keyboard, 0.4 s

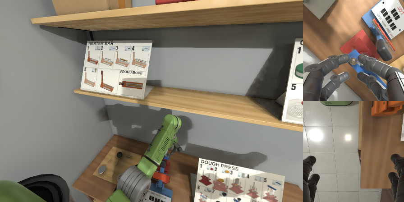R 609 636 -98, 0 100 0, 29 0 96, 126, tips 18 -74 147, 18 74 147, -18 74 147, -18 -74 147. L 107 614 409, 0 100 0, -86 0 -52, 13, tips 18 14 147, 18 -14 146, -18 -14 147, -18 15 147. Base. Camera 869, 0 49 87, 100 0 0

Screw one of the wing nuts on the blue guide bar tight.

L> f1 q47 x1
